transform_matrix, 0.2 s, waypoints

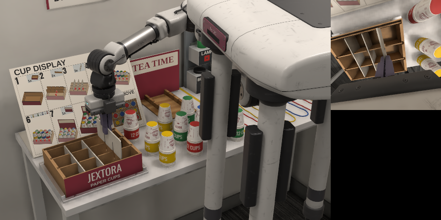R 431 395 128, 0 0 -100, 29 -96 0, 2. Base. Camera -855 525 869, 86 -21 -47, -25 -97 -1
matrix: 0.957 0.292 0.004 0.431 0.292 -0.957 0.002 0.395 0.004 -0.001 -1.000 0.128; gripper: 0.002
base: 0.000 0.000 0.000

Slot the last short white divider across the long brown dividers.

matrix: 0.956 0.292 0.004 0.431 0.292 -0.956 0.004 0.395 0.004 -0.002 -1.000 0.101; gripper: 0.000
